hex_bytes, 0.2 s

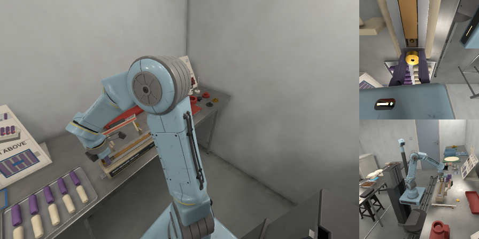R -300 470 315, 0 100 0, 87 0 -50, 25. Base. Camera 550, 0 62 78, 100 0 0

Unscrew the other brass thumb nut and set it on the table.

8407F68067ED80D33DFFF800800800
